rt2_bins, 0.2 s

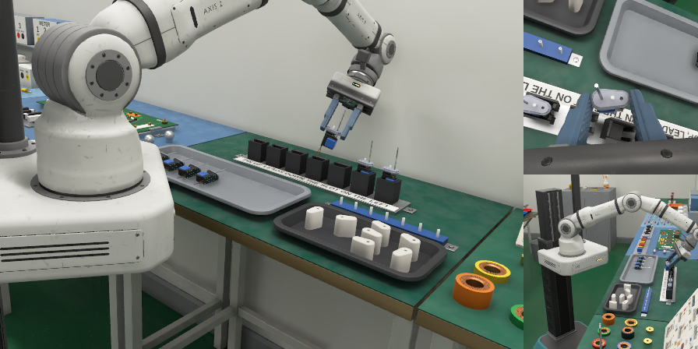R 558 276 938, -53 -37 -76, -79 55 28, 38. Base. Camera 97 -739 1212, 27 90 -33, 96 -26 7

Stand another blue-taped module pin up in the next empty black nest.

0 142 126 126 107 106 94 182 128 128 128
